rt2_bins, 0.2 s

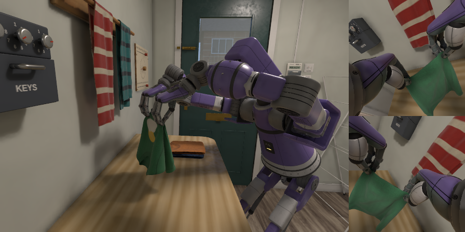R 618 -157 287, 17 7 -98, 98 12 17, 1, tips 14 43 122, 22 57 126, 4 59 125, -12 52 122. L 616 -27 287, 16 -12 -98, -98 13 -17, 0, tips 16 -42 123, 16 -57 126, 4 -56 125, -13 -50 122. Base. Camera 863 583 449, -43 -88 -21, -90 43 2

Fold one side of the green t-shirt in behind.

0 129 129 129 128 128 128 255 128 128 128 128 128 128 128 128 128 128 128 128 129 129 129 128 128 128 255 128 128 128 128 128 128 128 128 128 128 128 128 128 128 128
